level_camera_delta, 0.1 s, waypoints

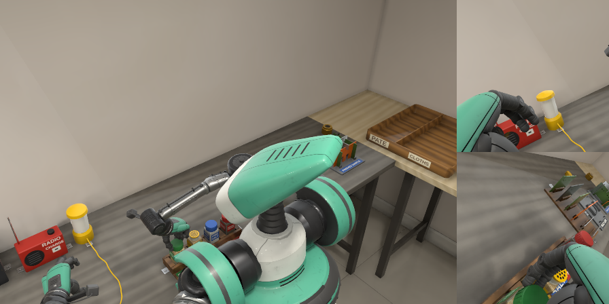R -189 1027 974, 2 100 0, 47 -1 88, 34, tips 12 21 124, 24 67 125, 6 73 126, -10 43 56, -22 42 51. L -423 911 736, 8 80 60, 46 50 -73, 60, tips 15 -9 124, 24 -84 126, 6 -84 125, -10 -40 66, -22 -39 60. Base. Camera 1130, 0 56 83, 100 0 0

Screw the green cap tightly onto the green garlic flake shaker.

R502500500499501500504t499497500i500501500m500502500r501499500l500500500 L501500500499502501501t500500500i500500500m500500500r500500499l500500500 B500500500
